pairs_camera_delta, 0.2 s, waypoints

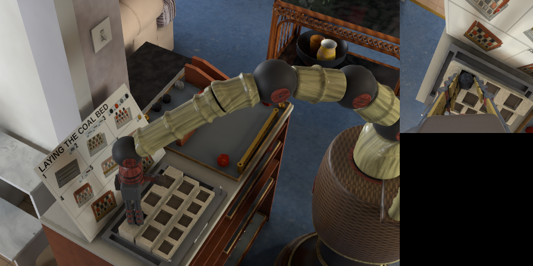R -190 237 1522, -1 68 73, 2 -73 68, 41. Base. Camera 1369, 1 -68 -73

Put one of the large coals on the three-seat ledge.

position x=+0 y=+1 z=+1 rotation rx=+0.0 ry=-0.1 rz=-0.2 grip=+13 | base forward=+0 left=+0 turn_left=+0.0
